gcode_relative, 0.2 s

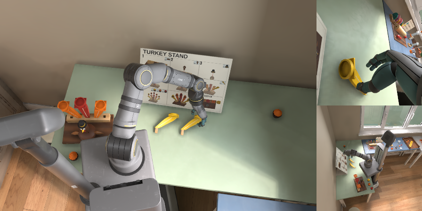R 228 -344 73, 6 25 -97, -90 -40 -16, 44, tips 13 11 104, 18 67 105, 3 68 105. Base. Camera -343 -89 1474, 43 -6 -90, -18 -98 -2

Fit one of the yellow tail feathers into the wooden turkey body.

G91 G1 X0.2 Y4.9 Z-26.5 A0.0 B0.0 C-0.6 S41.6
M100 (thumb) 0.2 1.5 0.1
M100 (index) 0.0 -2.2 0.0
M100 (middle) -0.4 -3.4 0.0
